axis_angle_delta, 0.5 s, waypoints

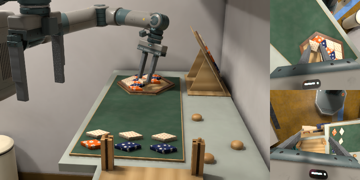R 474 -217 264, 0 0 -100, 0 100 0, 128. L 459 529 72, -19 -19 -96, -95 29 13, 40. Base. Camera 940 -812 500, -35 88 -32, 93 37 0

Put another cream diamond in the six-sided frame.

right position: 0.0 0.0 0.0
left position: 0.1 0.6 -1.0; rotation: 0.70 -0.71 0.06 15.2; gripper: 3.0
base: 0.0 0.0 0.0
